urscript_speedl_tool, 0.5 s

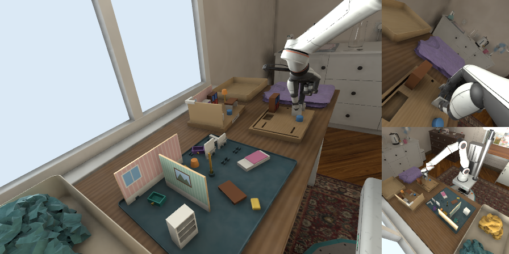R 431 408 846, 6 100 -4, 61 -1 79, 1, tips 21 55 176, 33 76 178, 9 78 178, -15 61 79, -31 59 72. Base. Camera 486, -7 47 88, 99 14 0

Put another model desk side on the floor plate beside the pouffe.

speedl(in_tool([-0.006, -0.001, 0.000, 0.00, 0.10, 0.00]), a=5)
rq_move(255)
set_thumb([0.000, 0.000, 0.000])
set_index([0.000, 0.000, 0.000])
set_middle([0.000, 0.000, 0.000])
set_ring([0.000, 0.000, 0.000])
set_little([0.000, 0.000, 0.000])
set_base([0.000, 0.000, 0.000])
